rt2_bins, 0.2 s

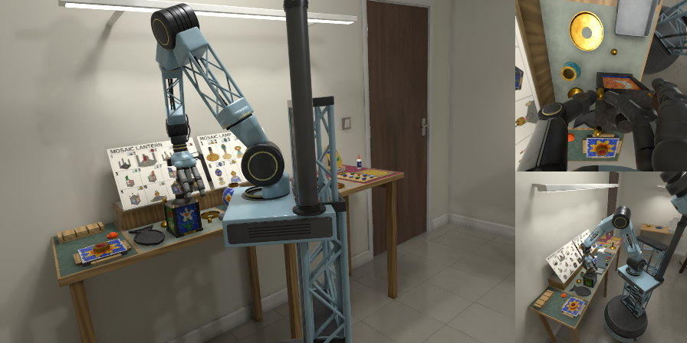R 412 -330 155, -2 3 -100, -60 80 4, 10, tips 0 -19 175, 30 95 176, 0 15 178, -30 97 176. Base. Camera 20 1084 502, 5 -98 -20, -100 -4 -9

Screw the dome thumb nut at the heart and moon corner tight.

0 128 128 128 128 128 128 237 128 127 128 128 128 128 128 129 128 128 128 128 128 128 128
